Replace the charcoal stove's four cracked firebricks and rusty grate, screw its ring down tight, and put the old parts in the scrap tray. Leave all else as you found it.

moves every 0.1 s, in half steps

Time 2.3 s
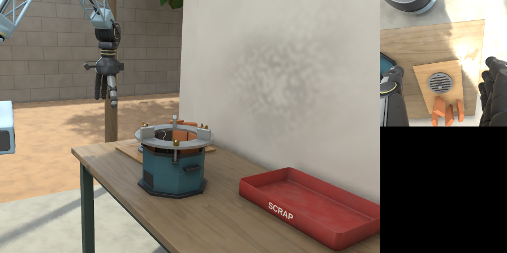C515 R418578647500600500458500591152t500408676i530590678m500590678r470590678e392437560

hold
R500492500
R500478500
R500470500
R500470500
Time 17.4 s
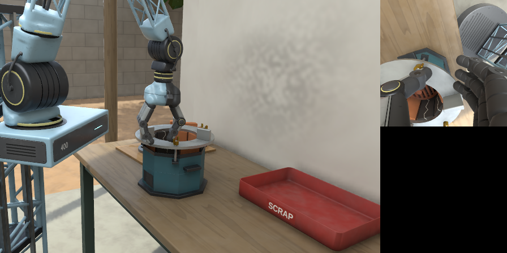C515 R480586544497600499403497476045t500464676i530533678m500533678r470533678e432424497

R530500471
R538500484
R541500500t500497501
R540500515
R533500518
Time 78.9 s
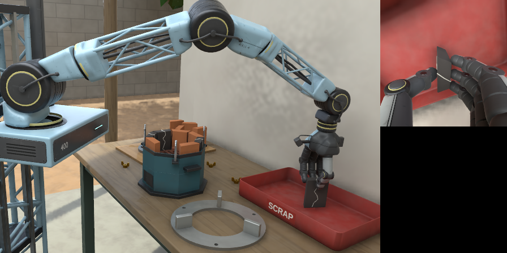C515 R612617544499600507486493599023t500476675i530521678m500522678r470522678e513498508

Rt500500499i500501500m500501500r500501500
Ri500502500m500501500r500501500
Rt500496500i500506500m500505500r500505500
Rt500492500i500507500m500507500r500508500
Rt500490501i500506500r500506500
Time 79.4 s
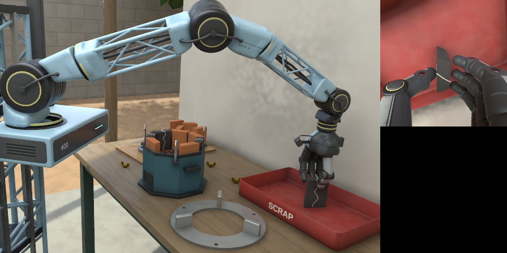C515 R612618544499600507486493599031t500473675i530527678m500527678r470527678e513499508

hold
Rt500497500
Rt500500501
Ri500501500
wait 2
R498498499
R498486499
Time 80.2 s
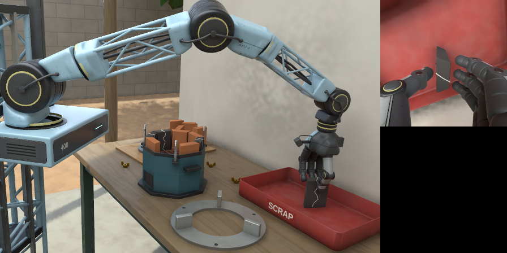C515 R612617544499600507486493599040t500467676i530531678m500530678r470530678e513498508

R500466500
R495452502500502500500
R486452504500508500500
R465458510500520500500t500499499i500501500m500501500r500501500
R438466518502536501500
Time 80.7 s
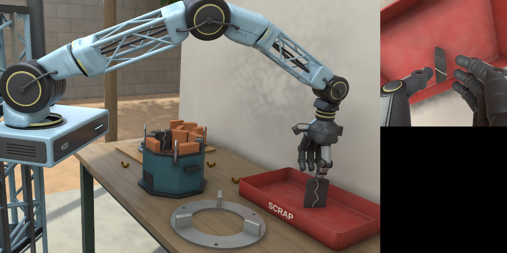C515 R609607545500600507493493600040t500467676i530531678m500530678r470530678e509489508

R412468527502548501500
R396470532500558500500m500501500
R388472535499562502500
R386472534499564502500
R386472534499564502500
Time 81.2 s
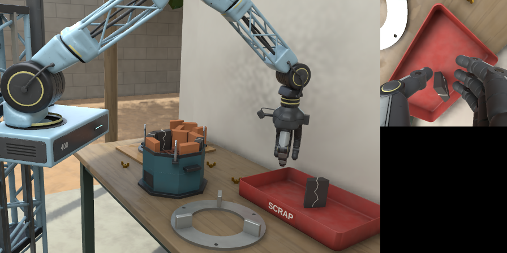C515 R582600553504600507544492590042t500466675i530531678m500531678r470531678e492463516

R385470535499562502500
R385470535501562503500
R386472534501564503500
R388474535499564502500
R387474536499564502500
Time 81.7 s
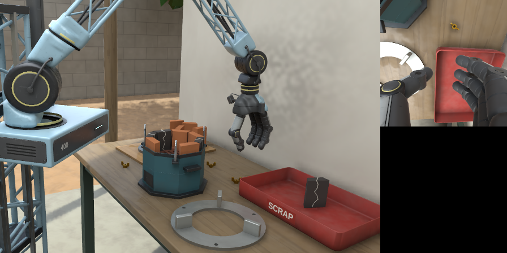C515 R552593562507600504586492551042t500466675i530531678m500531678r470531678e470444528

R387474536499562502500
R390476536499562502500
R394480536499560502500
R398484533499558502500
R412486527500550500500
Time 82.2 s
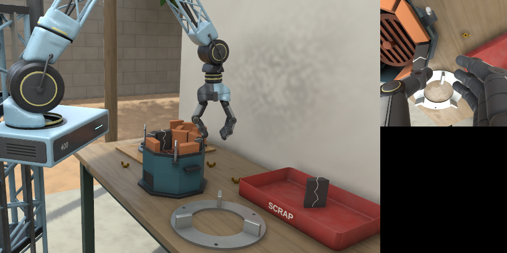C515 R524587571508600500600492497042t500466675i530531678m500532678r470531678e447433538

R437490520500536500500
R462496511499522502500
R484500505
hold
hold
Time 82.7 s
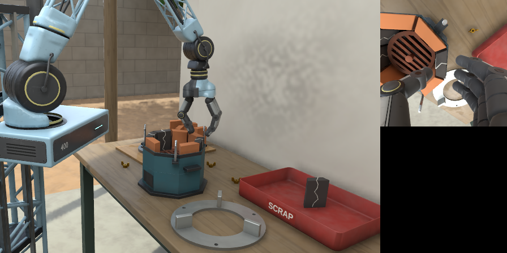C515 R514586574508600498597492479042t500466675i530531678m500532678r470531678e440431541

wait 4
R500500500
hold
hold
R499526502
R496548503t500501500i500499500m500499500r500499500
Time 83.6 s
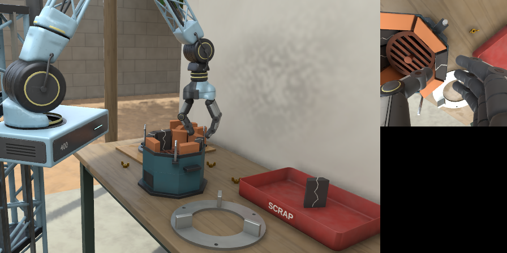C515 R514590574507600498597492479042t500466675i530531678m500532678r470531678e442432542

R496556503t500504500i500495500m500495500r500496500
R499544502t500508500i500492500m500492500r500492500
R498524499t500510500i500489500m500490500r500490500
Rt500511500i500489500m500489500r500489500
R500500500t500502500i500499500m500499500r500499500
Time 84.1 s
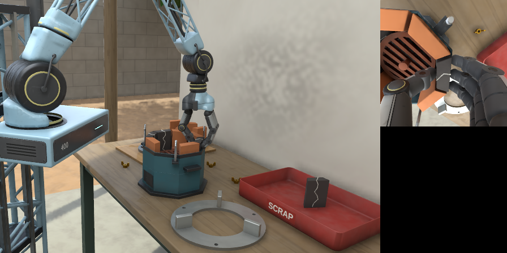C515 R514597575507600498597492479023t500475676i530521678m500521678r470521678e447435546

Rt500509496i500497498m500497498r500497498
R500500500t500519491i500492496m500492496r500492496
Rt500524489i500488495m500488495r500488495
hold
Rt500523491i500487496m500487496r500487496
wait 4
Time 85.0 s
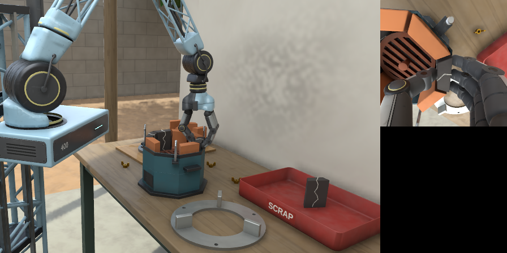C515 R514597575507600498597492479020t500478675i530521677m500521677r470521677e447435546

R500496500
hold
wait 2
R500478500
R500454500
R498424499
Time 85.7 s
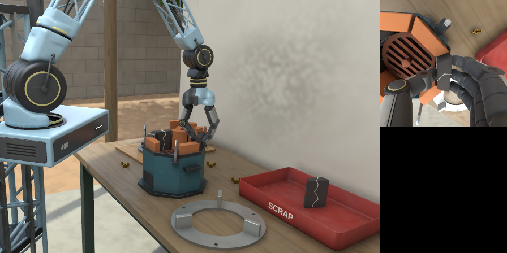C515 R514591575508600498597492479020t500478675i530521677m500521677r470521677e444433544

R499404497
R501394498
R503400499
R513428493
R528458481
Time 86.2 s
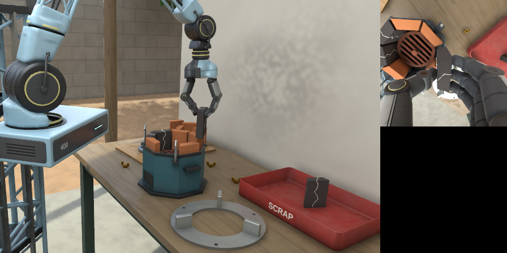C515 R515568574508600498597492479020t500478675i530521677m500521677r470521677e431426534

R554490463
R578514449e548518512
R590534439
R593542437
R595544433
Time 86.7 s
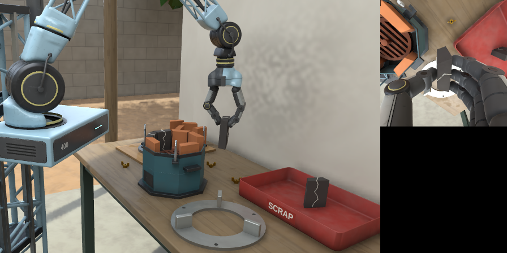C515 R536575560507600498598493479020t500478675i530521677m500521677r470521677e445431535

R595546433
R596546436
R596544436
R594544435
R593546437
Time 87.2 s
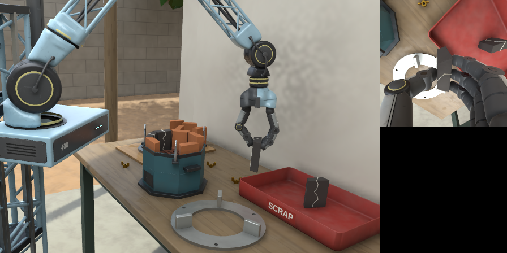C515 R562587543507600498598493479020t500478675i530521677m500521677r470521677e467443533

R593548437
R592550439
R590554439
R587560440
R579566447
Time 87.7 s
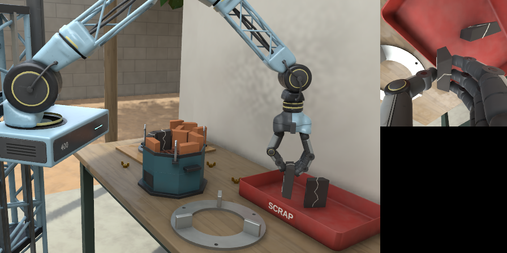C515 R586602527507600498598493479020t500478675i530521677m500521677r470521677e488460527

R564570457
R538560475
R517546489
R505532498
R502526501
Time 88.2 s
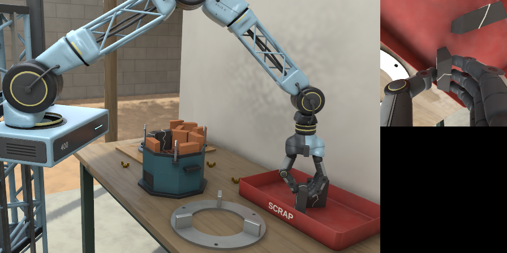C515 R594616522507600498597493479020t500478675i530521677m500521677r470521677e499473523

R499516502
hold
hold
hold
R499500502t500512496i500493498m500493498r500493498
Rt500501500i500499500m500499500r500499500
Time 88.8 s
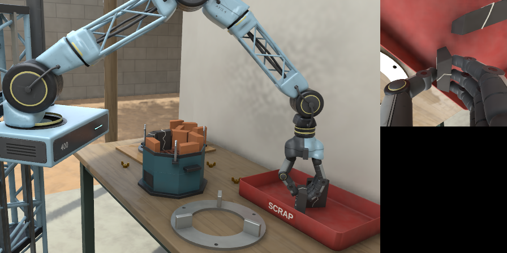C515 R593618522508600498597492479021t500477675i530521678m500521677r470521677e500474523

Rt500499500i500501500m500501500r500501500
R500500500
Rt500500499i500501500m500501500r500501500
Rt500500499i500501500m500501500r500501500
Rt500496500i500506500m500506500r500505500
Rt500492500i500507500m500507500r500507500
Rt500491501
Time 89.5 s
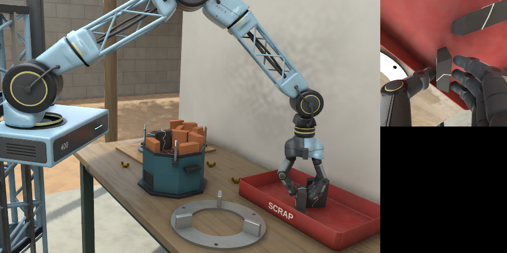C515 R593618522508600498597492479034t500470675i530528678m500528678r470528678e500474523

Rt500495501i500504500
Rm500502500
Rr500501500
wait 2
R500498500
hold
R500486500
R500464500
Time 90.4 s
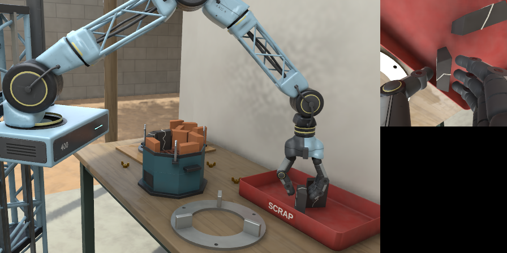C515 R593617522508600498597492479040t500467676i530530678m500530678r470530678e499474523

R491448504
R474446513
R451450528t500499500i500501500m500501500r500501500
R424454543
R405458553
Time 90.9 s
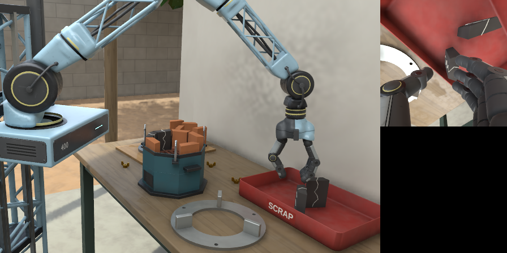C515 R584604527508600498597492479041t500467676i530531678m500531678r470531678e489461526

R396462557
R394466556e426438535
R393468558
R393468558
R393470555
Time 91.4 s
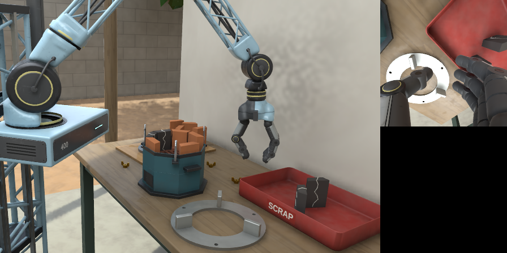C515 R556595543509600498597491479042t500466676i530531678m500531678r470531678e469444534

R393472555
R393474555
R393476555
R391478554
R390482556
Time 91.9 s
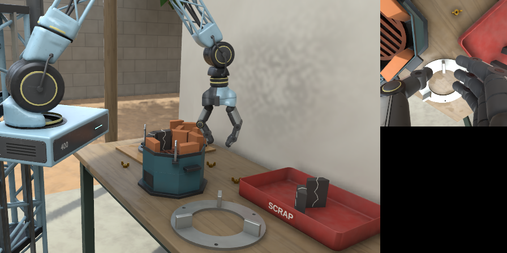C515 R530589556509600498597491479042t500466676i530531678m500531678r470531678e448433537

R390486556
R388490555
R389492554
R387496553
R389498554
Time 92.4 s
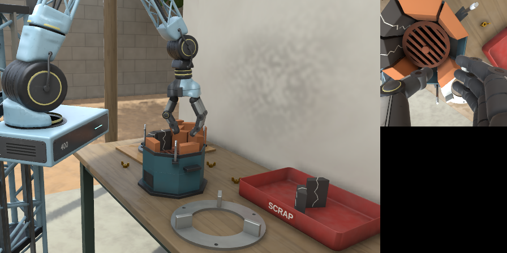C515 R498586571508600498597492479042t500466676i530531678m500531678r470531678e430426538

R389498554
R393500551
R406500542
R431500531
R459500517
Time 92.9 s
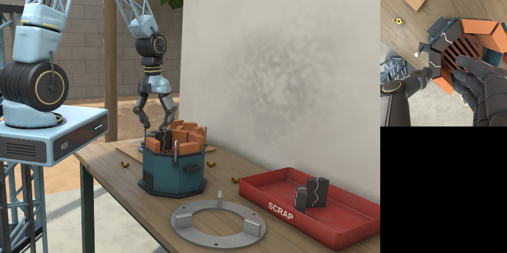C515 R472586583508600498597491479042t500466676i530531678m500531678r470531678e418423537

R483500507
hold
hold
hold
hold
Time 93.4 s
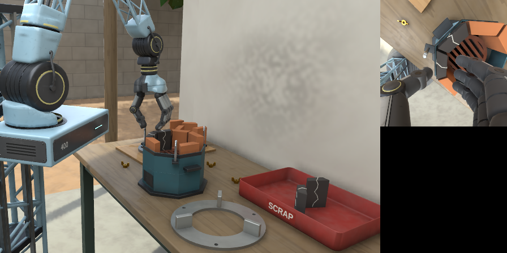C515 R470586584508600498597492479042t500466676i530531678m500531678r470531678e417423537

hold
R500502500
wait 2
R500500500
hold
R500502500
R498514499
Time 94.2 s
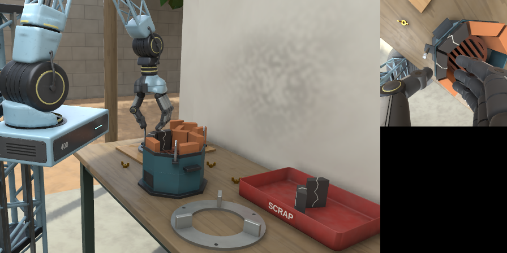C515 R470586584507600498597492479042t500466676i530531678m500531678r470531678e418423538

R499528497
R499540497
R498544499t500502500i500499500m500499500r500499500
R498538499t500505500i500495500m500495500r500496500
R500528500t500508500i500492500m500492500r500492500
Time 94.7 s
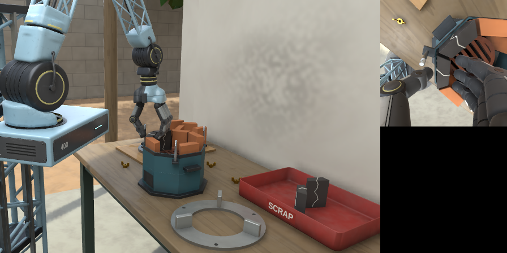C515 R470596584507600498597492479039t500468676i530530678m500530678r470530678e423427545

R501514498t500511500i500489500m500490500r500490500
Rt500508500i500493500m500493500r500493500
Rt500504498i500500499m500500499r500500499
R498500499t500511495i500497498m500497498r500497498
Rt500520490i500491496m500492496r500492496
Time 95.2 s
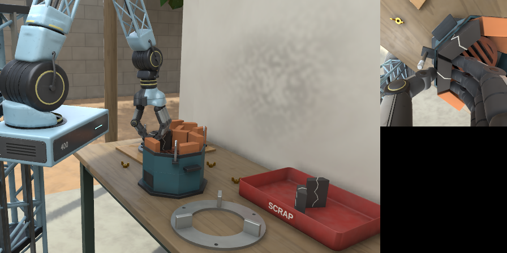C515 R470598584507600498597492479023t500477675i530523677m500523677r470524677e424427547

Rt500520490i500489496m500489496r500490496
Rt500522491i500486496m500486496r500486496
Rt500521492
Ri500486496m500486496
Rt500521491
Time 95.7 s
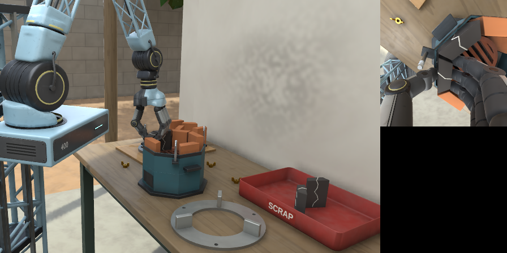C515 R470598584507600498597492479020t500479674i530522677m500522677r470522677e424427547

R500494500
R500476500
R500452500
R498420499
R500396500
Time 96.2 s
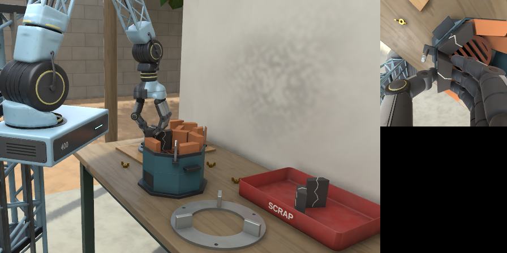C515 R470589584508600498597492479020t500479674i530522677m500522677r470522677e419424539

R500388500
R506396501
R525422500
R554446497
R590466497
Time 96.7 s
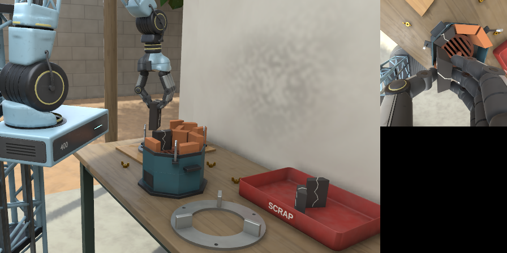C515 R475566584508600499597492479020t500479674i530522677m500522677r470522677e409420524

R617474495
R630482491
R633488490e557520549
R631496489e563526552
R631504489
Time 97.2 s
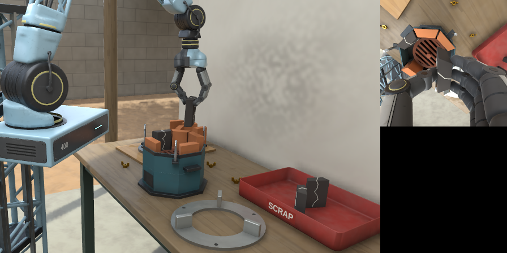C515 R508562582507600498598493479020t500479674i530522677m500522677r470522677e424424535

R633514486
R631522485
R626532486
R626538486
R624542485
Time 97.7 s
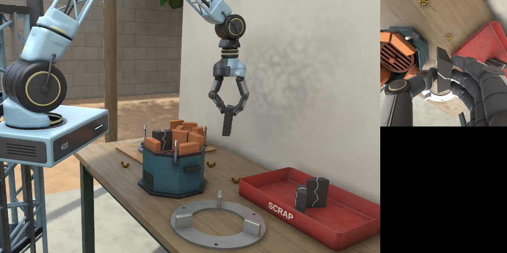C515 R542568578506600498598493479020t500479674i530522677m500522677r470522677e448436546

R622546484
R618550484
R619556483
R616560483
R612566483e589584512
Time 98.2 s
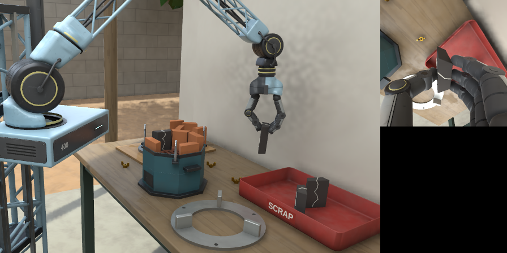C515 R574583574506600498598493479020t500479674i530522677m500522677r470522677e474454550

R603576483
R594586485
R576598486
R553602490
R528588495
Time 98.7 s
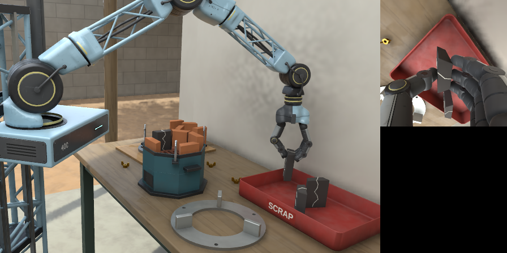C515 R596606569506600498598493479020t500479674i530522677m500522677r470522677e494478551

R512562499
R502540501t500520492i500486495m500486495
R499530502
R497518501
hold
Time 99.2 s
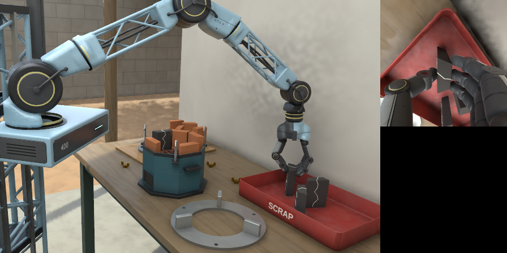C515 R598618569507600498597492479020t500478675i530521677m500521677r470521677e498485551

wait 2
R500502500t500516494i500490497m500490497r500491497
Rt500506498i500497499m500497499r500497499
Rt500499500i500501500m500501500r500501500
hold
Rt500499500i500501500m500501500r500501500
Rr500501500
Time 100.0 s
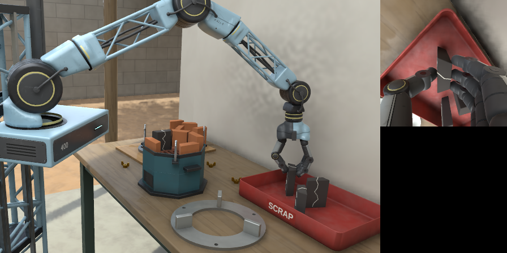C515 R598618569508600498597492479024t500476675i530523677m500523677r470523677e498485552

Rt500497500i500503500m500503500r500503500
Rt500492500i500507500m500507500r500507500
Rt500491500
Rt500494501m500504501r500504501
hold
R500498500
hold
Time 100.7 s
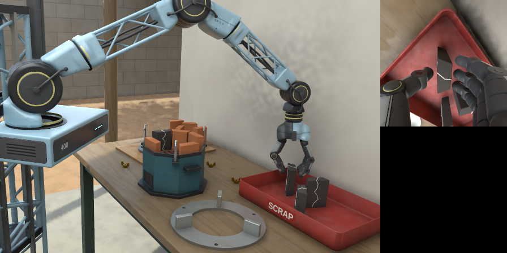C515 R598618570508600498597492479039t500467676i530530678m500530678r470530678e498485552

R500498500
R500494500
R500474500m500501500
R496454500
R482442504500504500500
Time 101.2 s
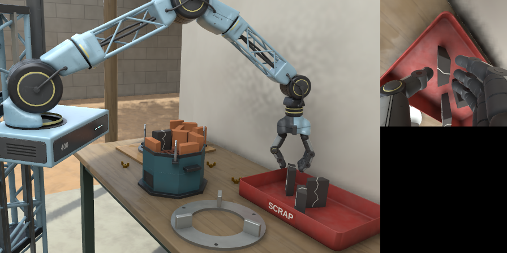C515 R597612570508600498597492479040t500467676i530530678m500531678r470530678e497482551

R461440509500508500500t500499500i500502501m500501500r500501500
R431440517500512500500
R406444522500518500500
R393448526499520502500r500501500
R387454528499522502500
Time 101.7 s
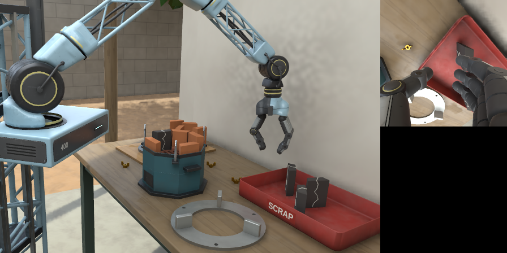C515 R576597575508600498593492465041t500467676i530532678m500531678r470531678e481464554

R387456528499522502500e413432526
R385458527499522502500e412438523
R385460527499522502500e412442516
R385464527499522502500
R384466528499522502500
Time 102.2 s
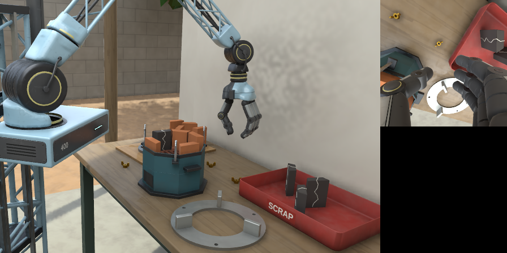C515 R546587582508600497584492447041t500467676i530532678m500531678r470531678e457446559

R383470527499522502500
R382476529499522502500
R380482528498522504500
R380492528498522504500
R379500530499522502500
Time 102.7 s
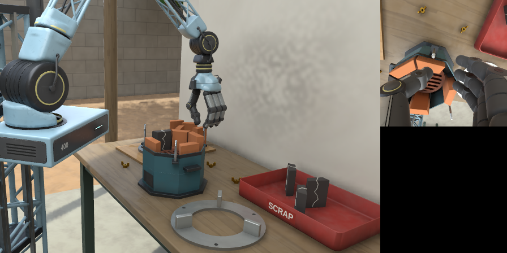C515 R514582589506600495572492431041t500467676i530532678m500531678r470531678e435435558

R382506529499522502500
R382510529499522502500
R384514528499522502500
R393514526500520500500e444490506
R416512520499516502500e459492505
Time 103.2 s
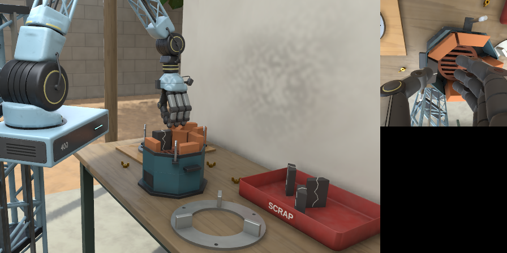C515 R485585596505600494557492418041t500467676i530532678m500531678r470531678e419431558

R442510514499512502500e480494498
R472506505
hold
R500500500502500501500
hold
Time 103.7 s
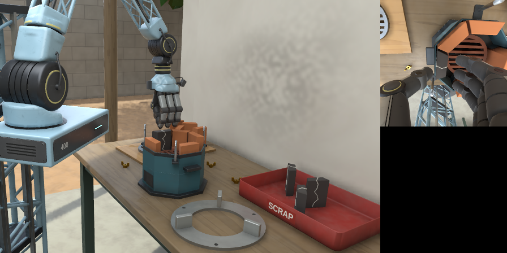C515 R479586598504600494554492416041t500467676i530532678m500531678r470531678e416430557

hold
R499524502
R498548504500498500500t500502500i500497500m500498500r500498500
R499556502t500505500i500494500m500494500r500494500
R498544499t500509500i500491500m500491500r500491500
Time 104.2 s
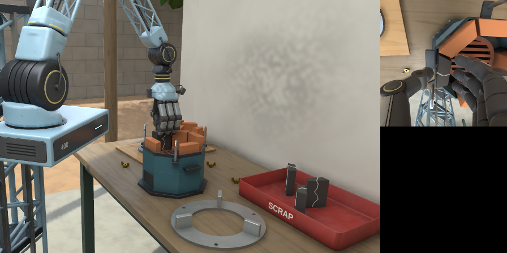C515 R479595598504600493554492416036t500469676i530528678m500528678r470528678e419433563

R499524497t500511500i500489500m500489500r500489500
Rt500503499i500498499m500498499r500498499
Rt500509497i500494498m500495498r500495498
Rt500518492i500490496m500491496r500492496
Rt500525489i500486495m500487496r500488496
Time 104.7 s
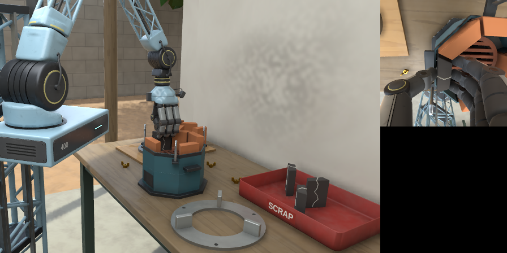C515 R479598598504600494554492416021t500477675i530522678m500522677r470521677e421435565

Rt500523490
Rt500523490i500485495m500486495r500487496
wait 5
R498496499
hold
hold
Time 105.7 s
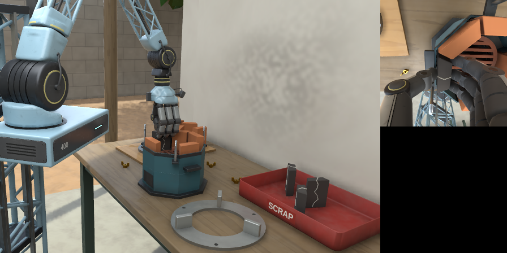C515 R479597598504600494554492416020t500478674i530521678m500521677r470521677e421434565

R500498500
R500494500
R500476500
R500454500
R500422500
R499398502
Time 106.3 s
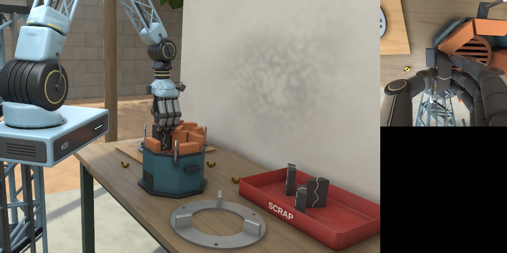C515 R479589598504600494554492416020t500478674i530521678m500521677r470521677e417431559

R500388500
R504396497e480470423
R519422490e497482442
R543446480
R573468462
